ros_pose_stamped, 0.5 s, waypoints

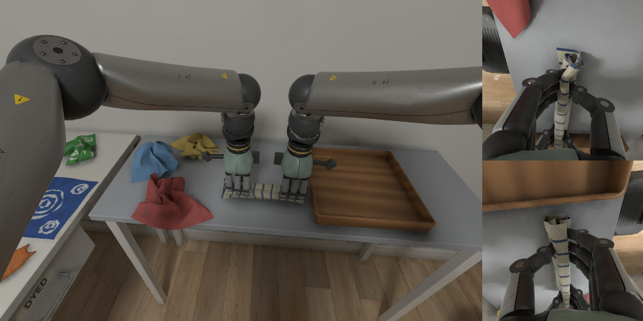R 603 -93 44, 0 1 -100, -100 1 0, 9, tips 0 -16 144, 23 11 146, 0 11 146, -23 11 146. L 605 54 44, 1 -1 -100, 100 -1 1, 5, tips 0 13 143, 23 1 146, 0 -9 146, -23 -11 146. Base. Camera 140 7 551, 75 7 -66, 9 -100 0
right_pose: {position: {x: 0.6028, y: -0.0927, z: 0.0442}, orientation: {x: -0.704, y: 0.711, z: 0.007, w: 0.004}}
right_gripper: {position: 0.0093}
right_thumb: {thumb_x: 0.0000, thumb_y: -0.0159, thumb_z: 0.1441}
right_index: {index_x: 0.0230, index_y: 0.0111, index_z: 0.1461}
right_middle: {middle_x: 0.0000, middle_y: 0.0111, middle_z: 0.1462}
right_ring: {ring_x: -0.0230, ring_y: 0.0111, ring_z: 0.1463}
left_pose: {position: {x: 0.6047, y: 0.0536, z: 0.0441}, orientation: {x: 0.712, y: 0.702, z: -0.001, w: 0.005}}
left_gripper: {position: 0.0048}
left_thumb: {thumb_x: 0.0000, thumb_y: 0.0131, thumb_z: 0.1432}
left_index: {index_x: 0.0230, index_y: 0.0009, index_z: 0.1457}
left_middle: {middle_x: 0.0000, middle_y: -0.0094, middle_z: 0.1462}
left_ring: {ring_x: -0.0230, ring_y: -0.0110, ring_z: 0.1457}
base: {forward: 0.0000, left: 0.0000, turn_left: 0.000}

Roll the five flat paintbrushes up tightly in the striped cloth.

right_pose: {position: {x: 0.6019, y: -0.0916, z: 0.0444}, orientation: {x: -0.702, y: 0.712, z: 0.005, w: 0.003}}
right_gripper: {position: 0.0000}
right_thumb: {thumb_x: 0.0000, thumb_y: -0.0088, thumb_z: 0.1411}
right_index: {index_x: 0.0230, index_y: 0.0080, index_z: 0.1455}
right_middle: {middle_x: 0.0000, middle_y: 0.0069, middle_z: 0.1455}
right_ring: {ring_x: -0.0230, ring_y: 0.0084, ring_z: 0.1446}
left_pose: {position: {x: 0.6054, y: 0.0529, z: 0.0440}, orientation: {x: 0.715, y: 0.699, z: -0.002, w: 0.000}}
left_gripper: {position: 0.0000}
left_thumb: {thumb_x: 0.0000, thumb_y: 0.0086, thumb_z: 0.1415}
left_index: {index_x: 0.0230, index_y: 0.0032, index_z: 0.1446}
left_middle: {middle_x: 0.0000, middle_y: -0.0065, middle_z: 0.1451}
left_ring: {ring_x: -0.0230, ring_y: -0.0081, ring_z: 0.1446}
base: {forward: -0.0001, left: 0.0000, turn_left: 0.000}
